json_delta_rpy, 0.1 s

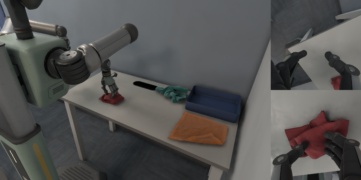R 473 -54 44, 1 -7 -100, 0 -100 7, 37, tips 0 -28 145, 23 27 147, 0 26 147, -23 27 147. L 457 303 134, 0 0 -100, 86 -51 0, 42, tips 0 31 145, 23 -103 129, 0 -29 147, -23 -103 129. Base. Camera -343 -773 726, 73 45 -52, 52 -85 -1

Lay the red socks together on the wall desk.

{"right": {"position": {"x": -0.3, "y": 0.2, "z": -2.0}, "grip": 0.30}}
